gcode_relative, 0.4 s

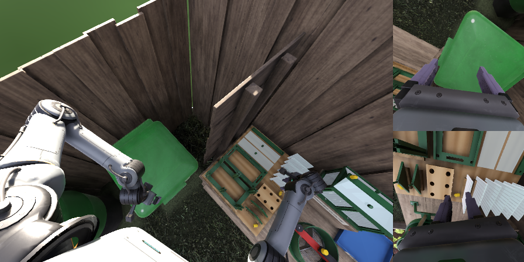R 484 -361 168, 0 1 -100, 100 3 0, 34. L 110 230 235, 0 0 -100, 0 100 0, 94. Base. Camera 212 28 1019, 35 19 -92, 48 -88 0

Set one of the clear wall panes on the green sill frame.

T1 G91 G1 X18.9 Y-21.9 Z-16.7 A0.1 B0.0 C-15.5 S20.1
